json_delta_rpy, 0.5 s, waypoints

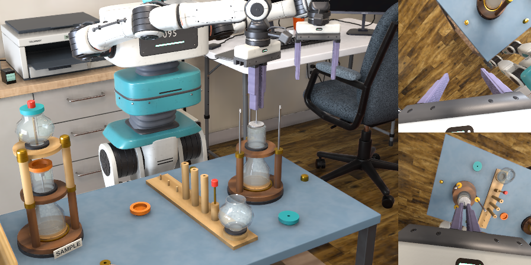R 539 61 266, 0 0 -100, 20 -98 0, 10. L 400 381 258, 0 0 -100, -55 -83 0, 100. Base. Camera 1709 -756 779, -81 44 -39, 49 87 -2

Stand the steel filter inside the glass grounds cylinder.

{"right": {"position": {"x": -0.8, "y": 0.6, "z": -8.2}, "grip": 0.01}, "left": {"position": {"x": 0.3, "y": -0.2, "z": 0.2}, "rotation": {"roll": -0.1, "pitch": -0.1, "yaw": 0.0}}, "base": {"forward": -0.2, "left": -0.1, "turn_left": 0.0}}
